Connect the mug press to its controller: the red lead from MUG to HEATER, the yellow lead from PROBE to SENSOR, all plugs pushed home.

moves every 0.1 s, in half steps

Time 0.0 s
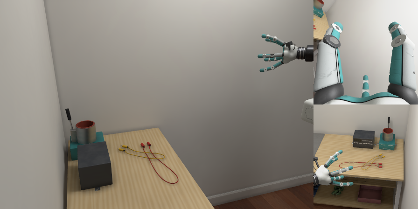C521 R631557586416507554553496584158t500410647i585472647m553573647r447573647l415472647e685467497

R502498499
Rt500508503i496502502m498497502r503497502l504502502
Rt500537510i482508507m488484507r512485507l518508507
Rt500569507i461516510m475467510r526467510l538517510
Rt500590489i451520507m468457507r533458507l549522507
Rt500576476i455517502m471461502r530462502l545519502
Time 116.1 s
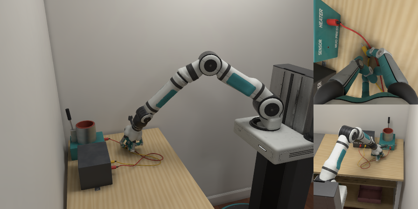C521 R450683574457586527573551455039t500528600i515495647m516522608r484521608l485495646e555562551

R492512507
R499512503
R501508502
R503506501
R503504501
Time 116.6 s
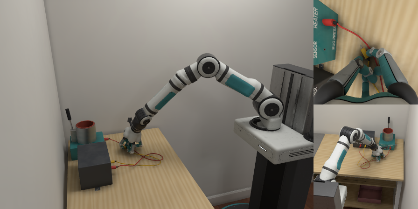C521 R449686574456586527573551455039t500528600i515495647m516522608r484521608l485495646e553565551

R503502501
R503500503
hold
hold
hold
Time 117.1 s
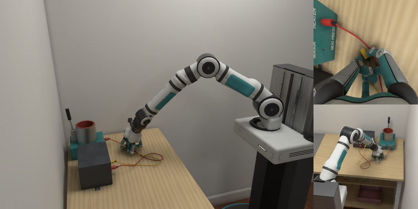C521 R449686575456586527573551455039t500528600i515495647m516522608r484521608l485495646e553565552

hold
hold
Ri493502499l507502499
hold
Ri492503498l507502499
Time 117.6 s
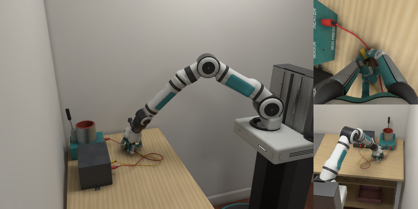C521 R449686575456586527573551455039t500528600i512496647m516522608r484521608l488496647e553565552

Ri491503498l507503499
Rl507502499
Ri490503496l508502499
Ri488503494l511502496
hold
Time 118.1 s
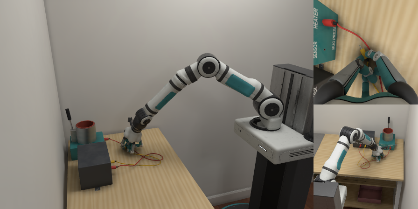C521 R449685575456586527573552455039t500528600i510497648m516522608r484521608l488497650e553565552

Ri489503495l512502494
hold
hold
R503498501
R503490501
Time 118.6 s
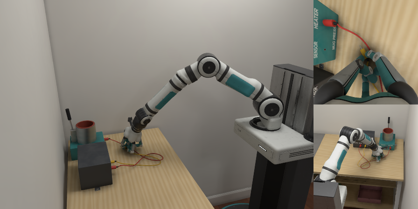C521 R449685575456586527573551455039t500528600i510498649m516522608r484521608l489498650e554564552

R500482500
R500472500
R503466501
R503468501
R502480499
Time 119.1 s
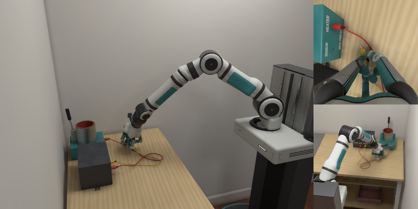C521 R449678575456586527573551455039t500528600i510498649m516522608r484521608l489499649e556561551

R502492499
hold
hold
R498496501504494505500
R496496501509488510500
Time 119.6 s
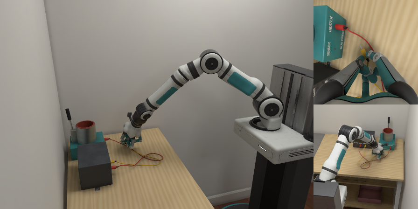C521 R449678575454584528573554458039t500528600i510498649m516522608r484521608l489499649e556560551

R496496499510482511500
R493494498509476514500
R494494500506470513500
R494494502504466511500
R490494501499458511500
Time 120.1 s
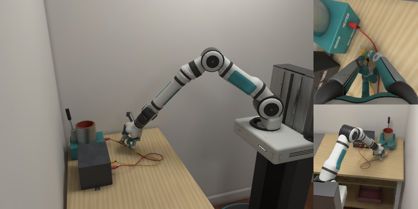C521 R446676574438577518574564482039t500528600i510498649m516522608r484521608l489499649e558558554

R490498501496452508500
R492498503497458505500
R492496503497468505500
R492494501499472503500
R491496499499470498500
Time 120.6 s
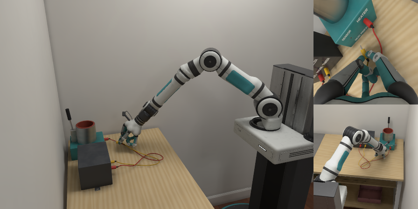C521 R443676574434575494574566507039t500528600i510498649m516522608r484521608l489499649e558560561

R491498499500470494500
R494500500499474492500
R494500500502482493500
R491500499503490497500
hold
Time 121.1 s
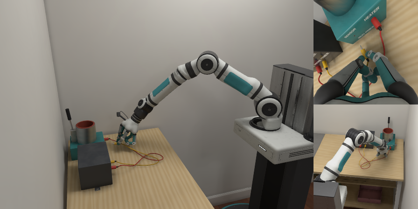C521 R440677573440578484576562521039t500528600i510498649m516522608r484521608l489499649e556564564

hold
R501498497
hold
R502498499
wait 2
R493498498501496496500
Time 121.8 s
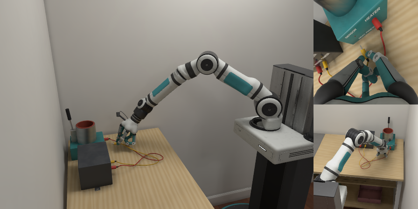C521 R440677573440578484575562521039t500528600i510498649m516522608r484521608l489499649e556564564

R484498495502494493500
R472498490503492489500
R467496490504490486500
R475498494505492490500
R484496497
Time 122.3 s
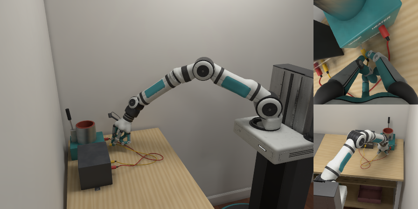C521 R433677571449584482579554528039t500528600i510498649m516522608r484521608l489499649e551572563

R488496496
R490498495
R492496496
R493494498
R493496498
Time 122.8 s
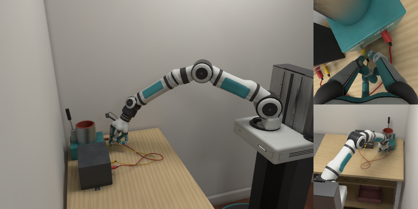C521 R430677571450584482579554529039t500528600i510499649m516522608r484521608l489499649e550574563

R492496496
R492498494
R492498496
R495496497
hold
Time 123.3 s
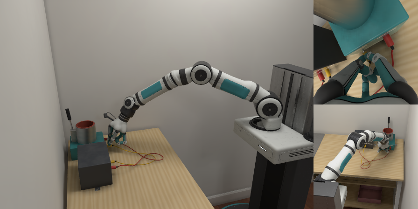C521 R428676570450584482579554529039t500528600i505500647m516522608r484521608l493499647e549576562

hold
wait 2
Ri500498499l501499499
Ri507496501l493496501
hold
Ri507497501l493497501
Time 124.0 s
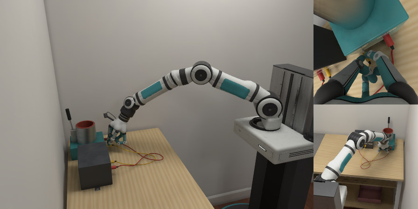C521 R428676570449584482579554529039t500528600i510497647m516522608r484521608l489496648e549576562

Ri507498500l494498500
Ri504499499l497499499
hold
hold
hold
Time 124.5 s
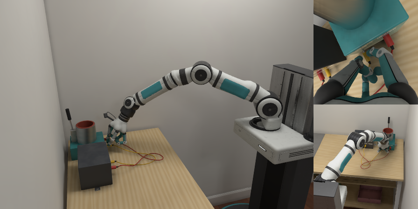C521 R428676570449584482579554529039t500528600i515495646m516522608r484521608l485495647e549576562

R509498501500502500500
R518498504
R525500506501506497500
R527506506501508496500
R520508502501506497500
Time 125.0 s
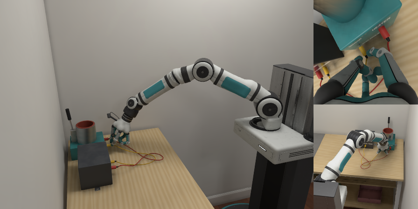C521 R433677571450585484582552525039t500528600i515495646m516522608r484521608l484495647e551572562

R511510501
hold
hold
hold
Ri492502499l507503499
hold
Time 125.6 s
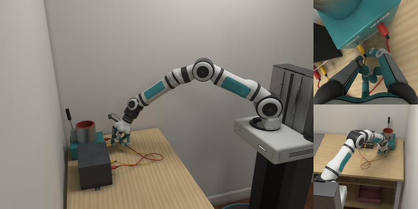C521 R434679571450586485582552525039t500528600i512496646m516522608r484521608l487496647e551572562

Ri493502499l508503499
Ri495502499l506502499
Rl504501499
Ri495502499l506500497
Ri497501499l503500498
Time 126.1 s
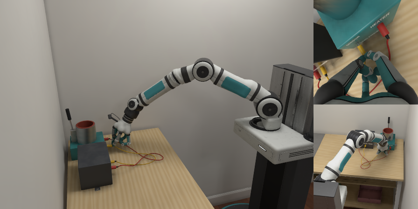C521 R434679571450586485582552525039t500528600i507498646m516522608r484521608l493498646e551572562

Ri498500499l502500499
Ri499500499l501500500
hold
hold
hold
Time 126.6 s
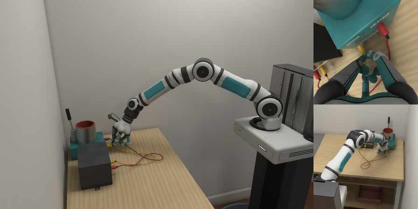C521 R434679571450586485582552525039t500528600i507498646m516522608r484521608l493499646e551572562

R496496499
R491496497
R488494496l502497499
R486494496500502500500l502493499
R484492495l502488499
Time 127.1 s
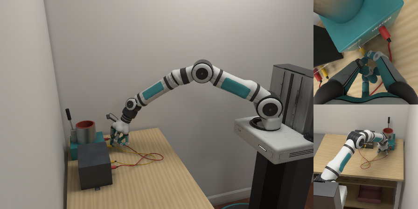C521 R432678571451586485582551524039t500528600i507498646m516522608r484521608l495506643e550574562

R483492493i498500499l499487501
R483492493i496500498l495486505
R487498494i497500498l498495503
R488492496i498500499l501502501
R491494497l503505499
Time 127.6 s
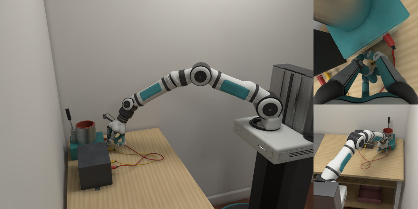C521 R427677569451586485582551524039t500528600i505498645m516522608r484521608l492493647e548577561

R495496497
Ri500500501
Ri499500500
Ri499500500
Ri499500499
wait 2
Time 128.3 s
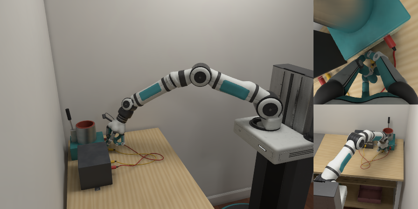C521 R426677569451586485582552524039t500528600i507498646m516522608r484521608l493497646e548578561

R503496501
R501494504
R501494504
R503494501
R503494497
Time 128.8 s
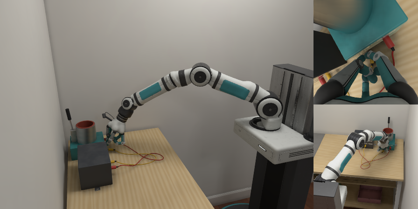C521 R426676569451586485582552524039t500528600i507498646m516522608r484521608l493497646e548578561

R503496495
R503498495
R504498494
R503498497
hold
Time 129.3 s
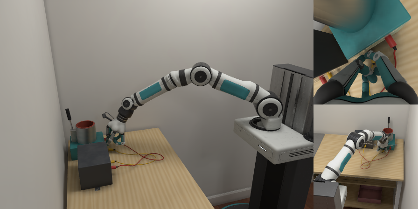C521 R427676568450586485582552524039t500528600i507498646m516522608r484521608l493497646e548577561

hold
hold
R504500499
R504504499
R502504499
R501504502
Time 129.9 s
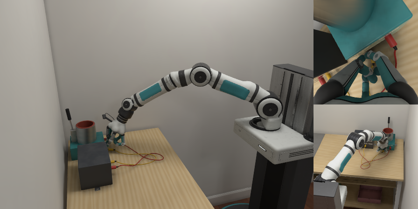C521 R427677568451586485582552524039t500528600i507498646m516522608r484521608l493497646e548578561

R499500504
R500498506
R500494506
R501492504
hold
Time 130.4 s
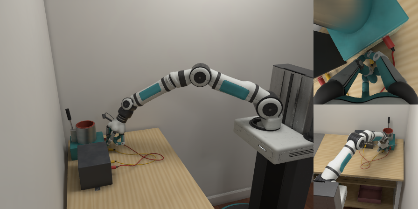C521 R426677570451586485582552524039t500528600i507498646m516522608r484521608l493497646e547579561

hold
hold
R511500501
R521502499
R523502501
R520502504
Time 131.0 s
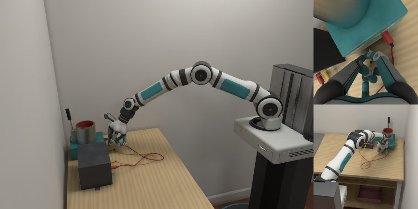C521 R429678570450586485582552524039t500528600i507498646m516522608r484521608l493497646e549576561

hold
R504500501
hold
hold
Ri507497501l492498501
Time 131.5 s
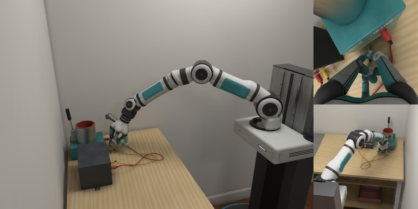C521 R431678570451586485582552524039t500528600i507498646m516522608r484521608l493497646e549575562

hold
Ri507497501
Ri505499500l496499500
hold
hold
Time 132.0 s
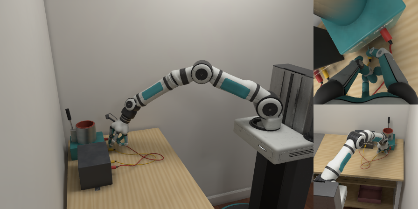C521 R431678570451586485582552524039t500528600i515495646m516522608r484521608l485495647e549575562

hold
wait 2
R508500499500506500500
R514502497500516500500
R518504496500524500500
R518506496500530500500
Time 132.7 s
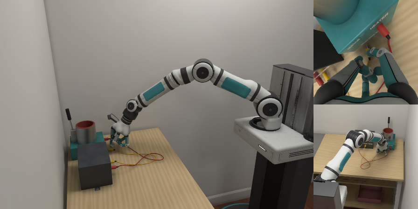C521 R433679570449586491584551515039t500528600i516495646m516522608r484521608l484495647e550572560

R516508497500530500500
R513508496501526502500
R509506497501520502500
R508504499502512499500
hold
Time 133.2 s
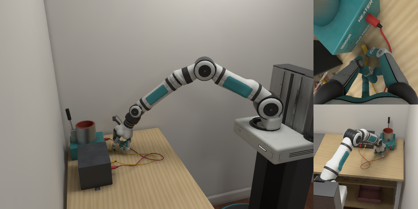C521 R435682569448586502585552497039t500528600i516495646m516522608r484521608l484495647e551570557

R504500501
hold
R502498499
hold
hold
R492504503
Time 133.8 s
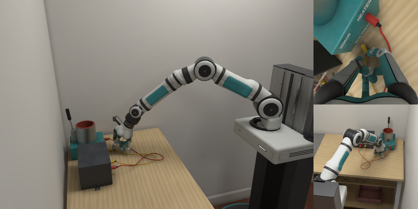C521 R436682569448586502586552497039t500528600i516495646m516522608r484521608l484495647e551570556

R484510503
R486512503
R492510501
R498508501
R500504500
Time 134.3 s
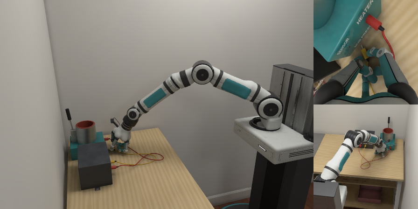C521 R432685570449586502586551497039t500528600i516495646m516522608r484521608l484495647e549574557

R503502501
R503502501
hold
hold
R502498499
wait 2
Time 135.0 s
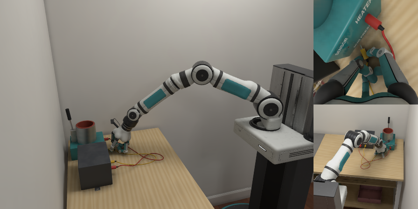C521 R432686570448586502586552497039t500528600i516495646m516522608r484521608l484495647e548575557

Ri492502499l508502499
hold
Ri492502499l509503498
Ri491503498l511503496
Ri490502497l512504495
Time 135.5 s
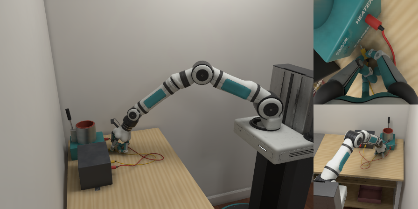C521 R432686570448586502586552497039t500528600i512497648m516522608r484521608l489497648e548575557

Ri488502495
Rl511503494
hold
hold
R502494499
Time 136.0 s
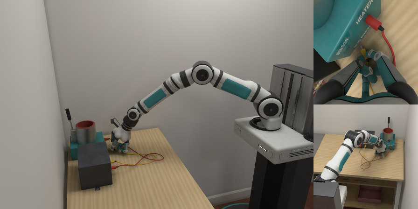C521 R432685570448586502585552497039t500528600i511498648m516522608r484521608l489498648e548574557

R502488499
R503480501500494500500
R505474503500486500500
R506472504498480501500
R506474504498474501500
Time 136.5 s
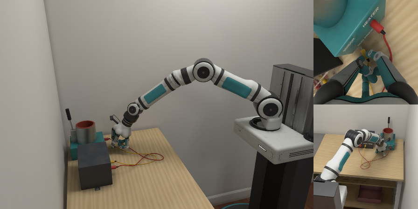C521 R433680570449586496585552507039t500528600i511498648m516522608r484521608l489499648e550572558

R506478504500472500500
R506482504500470500500
R506486504500472500500
R506490504500478500500
R505496503498486501500
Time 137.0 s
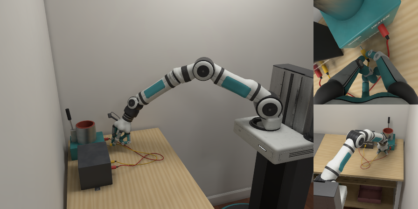C521 R434677571451586484581552527039t500528600i511498648m516522608r484521608l489499648e551571562

R503498501498490501500
hold
hold
hold
R499498498499506504500
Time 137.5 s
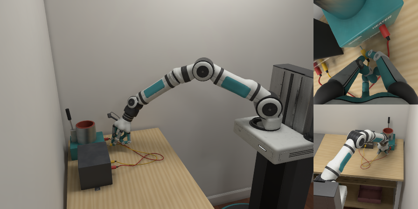C521 R434677571451585482580552529039t500528600i511498648m516522608r484521608l489499648e551572563

R495500497498510507500
R495498497498508507500
R495498497499506504500
R497498499499504503500
hold
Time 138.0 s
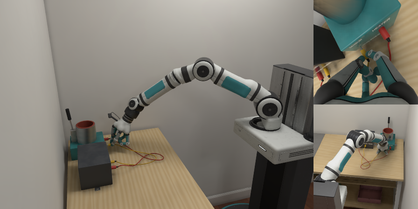C521 R432677571446583484580556523039t500528600i511498648m516522608r484521608l489499648e551571562

hold
hold
R499496498
R495496497
R495498497
R495500497
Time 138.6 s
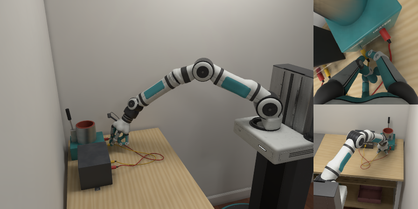C521 R431677570446583484580556523039t500528600i511498648m516522608r484521608l489499648e551572562

R495498497
R497496499
R500496500
hold
hold
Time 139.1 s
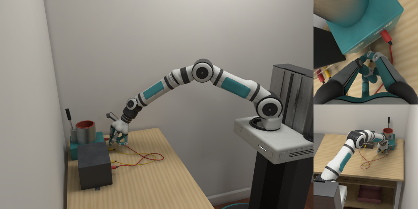C521 R430677570446583484580556523039t500528600i506498646m516522608r484521608l494499645e550573562

R502498499
hold
Ri507497501l493496501
hold
Ri507497501l493497501
Ri506498500l494498501
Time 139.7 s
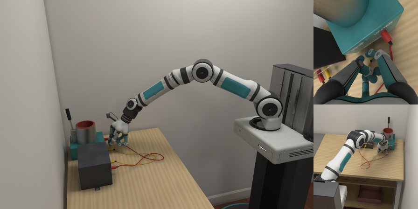C521 R430677570446583484580556523039t500528600i512496647m516522608r484521608l488496646e550573562

hold
hold
hold
hold
hold
hold
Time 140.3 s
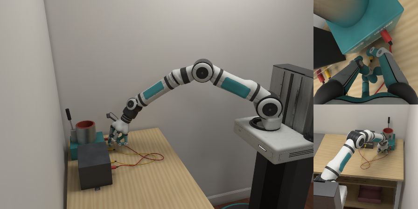C521 R430677570446583484580556523039t500528600i516495646m516522608r484521608l485495647e550573562

R508500499497508499500
R516504499495520497500
R520508498492530496500
R520510498490538495500
R518512498490538495500
